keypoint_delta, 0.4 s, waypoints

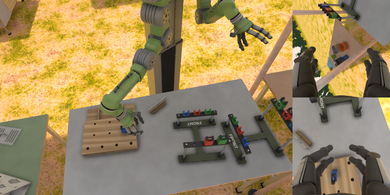R -123 965 486, 43 90 -3, -8 0 -100, 41, tips 19 -28 147, 18 28 147, -18 29 147, -18 -29 147. L 508 726 826, 64 63 -45, -35 75 56, 126, tips 18 74 147, 18 -74 147, -18 -74 147, -18 74 147. Base. Camera 1139, -7 81 58, 100 9 0

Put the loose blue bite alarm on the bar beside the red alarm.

R393552546502499504501499495i500500500m500500500r500500500 L500500500499500500499500500 B500500500
